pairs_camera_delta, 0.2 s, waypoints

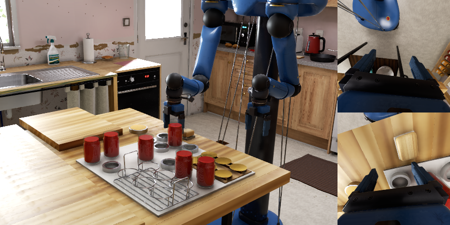R 22 73 1843, -1 95 30, 60 25 -76, 94. L 405 80 1841, -1 95 30, 60 25 -76, 94. Base. Camera 669, 1 -95 -30

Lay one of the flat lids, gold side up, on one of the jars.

R: position x=+0 y=-22 z=-7 | L: position x=+0 y=-21 z=-7
